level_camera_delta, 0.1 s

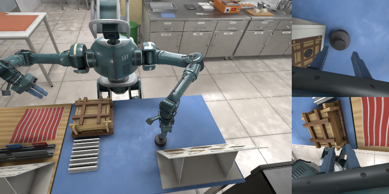R -518 624 588, 52 85 7, -85 52 -10, 26. L 121 748 461, 1 100 1, -12 -1 99, 55. Base. Camera 862, 3 72 69, 100 -4 0

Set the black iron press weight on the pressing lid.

R500500500 L501531499 B500500500
